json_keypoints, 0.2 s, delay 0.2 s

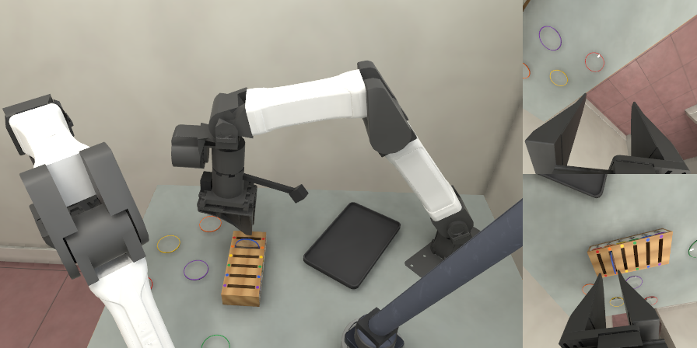R 302 27 90, 5 8 -100, -72 69 2, 26. L 399 296 133, 4 0 -100, 1 100 0, 75. Camera -194 334 695, 64 -44 -63, -59 -80 -4
{"right": {"points": [295.6, 17.3, 209.4, 318.7, 10.6, 89.6, 285.3, 42.6, 90.3]}, "left": {"points": [394.9, 296.1, 252.9, 399.7, 343.2, 132.8, 398.8, 248.2, 133.0]}}

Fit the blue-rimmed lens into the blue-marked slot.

{"right": {"points": [295.2, 19.3, 200.2, 319.5, 13.0, 80.6, 285.8, 44.6, 81.0]}, "left": {"points": [395.0, 296.0, 252.9, 399.7, 343.2, 132.8, 398.8, 248.2, 133.1]}}
